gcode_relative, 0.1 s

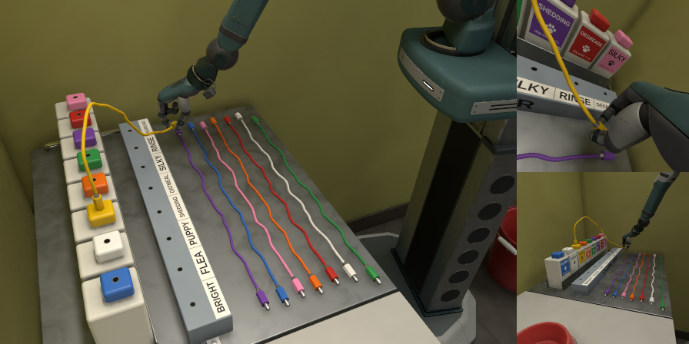R 687 -136 76, 10 3 -99, 95 -31 9, 1, tips 15 36 123, 16 59 125, 7 45 63. Base. Camera 636 862 726, -13 -76 -64, -99 16 1

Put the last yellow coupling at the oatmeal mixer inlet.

G91 G1 X-3.3 Y11.6 Z3.0 A2.4 B-2.5 C-1.8 S0.0
